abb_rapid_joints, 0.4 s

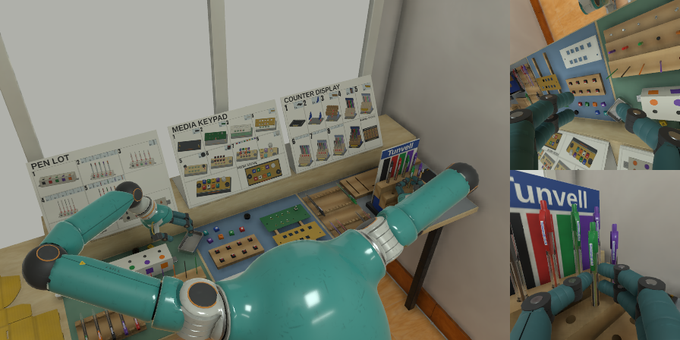R joints 56 102 -110 106 -36 -80 -108, 378 -703 143, 77 -64 1, -64 -77 2, 5, tips 0 -12 145, 12 11 146, -12 11 146. L joints 109 84 -92 117 125 -56 -65, 421 160 235, 1 -50 -86, 34 82 -47, 50, tips 0 34 145, 12 -33 147, -12 -32 146. Torso joints 462. Base. Camera -542 394 1259, 69 -35 -63, -45 -89 0
T_ROB_R: MoveAbsJ [56.0,102.4,-110.4,105.9,-36.2,-79.6,-108.4], vmax, fine, tool0;
T_ROB_R: g_MoveTo 5.5;
T_ROB_R: Set_thumb [0.0,-11.8,145.0];
T_ROB_R: Set_index [11.5,11.1,146.2];
T_ROB_R: Set_middle [-11.5,10.6,146.1];
T_ROB_L: MoveAbsJ [109.2,84.4,-91.8,116.5,125.2,-55.9,-65.2], vmax, fine, tool0;
T_ROB_L: g_MoveTo 49.6;
T_ROB_L: Set_thumb [0.0,34.0,145.2];
T_ROB_L: Set_index [11.5,-32.9,146.6];
T_ROB_L: Set_middle [-11.5,-32.5,146.2];
Set_torso [462.3];
Set_base [0.0,0.0,0.0];

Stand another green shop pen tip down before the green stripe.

T_ROB_R: MoveAbsJ [55.9,102.1,-110.4,105.6,-36.1,-79.7,-108.3], vmax, fine, tool0;
T_ROB_R: g_MoveTo 0.0;
T_ROB_R: Set_thumb [0.0,-8.7,143.9];
T_ROB_R: Set_index [11.5,8.6,145.7];
T_ROB_R: Set_middle [-11.5,8.7,145.7];
T_ROB_L: g_MoveTo 49.8;
T_ROB_L: Set_thumb [0.0,33.7,145.4];
T_ROB_L: Set_index [11.5,-32.3,146.5];
T_ROB_L: Set_middle [-11.5,-32.8,146.3];
Set_base [0.0,-0.1,0.0];
